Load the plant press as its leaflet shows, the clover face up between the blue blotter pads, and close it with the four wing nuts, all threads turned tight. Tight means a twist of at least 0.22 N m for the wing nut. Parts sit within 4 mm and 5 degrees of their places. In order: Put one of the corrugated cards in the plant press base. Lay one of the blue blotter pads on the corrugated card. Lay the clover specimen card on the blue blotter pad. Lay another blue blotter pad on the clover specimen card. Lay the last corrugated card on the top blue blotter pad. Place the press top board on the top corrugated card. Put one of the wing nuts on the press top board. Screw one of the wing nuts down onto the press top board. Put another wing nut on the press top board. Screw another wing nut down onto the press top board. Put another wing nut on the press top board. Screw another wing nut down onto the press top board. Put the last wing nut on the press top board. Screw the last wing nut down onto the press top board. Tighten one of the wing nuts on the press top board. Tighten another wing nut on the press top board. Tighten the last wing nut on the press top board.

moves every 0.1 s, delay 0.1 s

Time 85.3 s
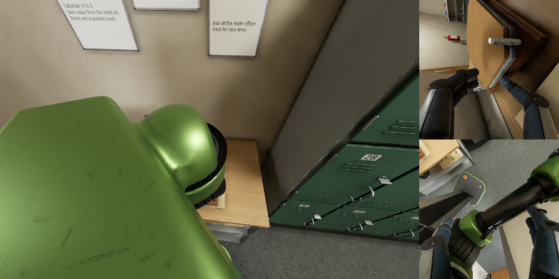C547 R572550195501600500587499451126t500425646i512574647m488574647e628569186 L375674400419547465545588514037t500528646i512474647m488474647e456633342 E566546

hold
L498497499
L496495499
L495494500
L495496500
L495498499
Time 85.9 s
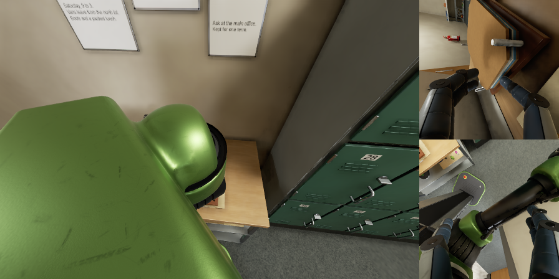C547 R572550195501600500587499451126t500425646i512574647m488574647e628569186 L374673401419547465545588514037t500528646i512474647m488474647e455632343 E566546

L495499499
L496498499
L496498499
hold
L498499499
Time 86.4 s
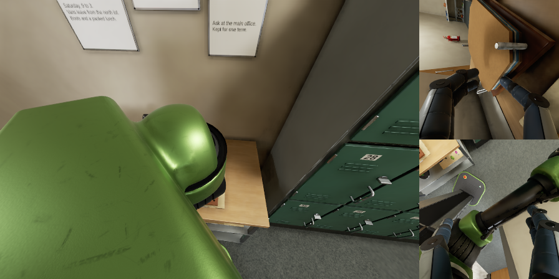C547 R572550195501600500587499451126t500425646i512574647m488574647e628569186 L373673401419547465545588514037t500528646i512474647m488474647e454631343 E566546

hold
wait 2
L505492498t500508500i500492500m500492500
L511482497t500509500
L513465497
L510451499501500501500t500503500
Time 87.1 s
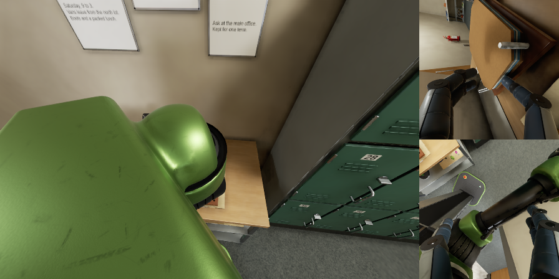C547 R572550195501600500587499451126t500425646i512574647m488574647e628569186 L374671401419547465545588514047t500533646i512469647m488469647e455632343 E566546

L508444505503502507500
L508444512506505514500t500499500
L511447520510510523500
L515448525512513530500
L522446526514515534500
